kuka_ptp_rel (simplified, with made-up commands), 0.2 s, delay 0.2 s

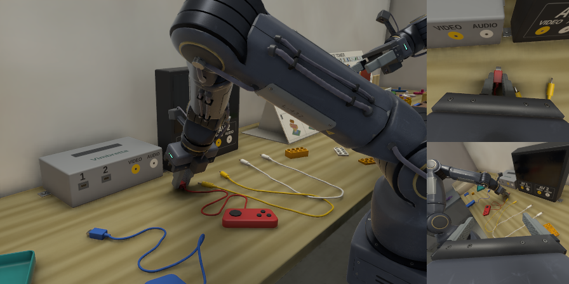R joints 5 -10 -2 128 53 59 90, 343 -99 270, 29 86 -42, 85 -44 -30, 110. L joints 47 43 49 108 89 -37 52, 545 284 17, 49 -2 -87, -4 -100 0, 18. Torso joints 428. Camera -126 736 365, 74 -61 -29, -63 -77 1

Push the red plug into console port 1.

L: PTP_REL {A1 3.58, A2 -2.70, A3 2.47, A4 -1.84, A5 6.86, A6 -0.50, A7 -7.38}
L: GRIP(0.0)
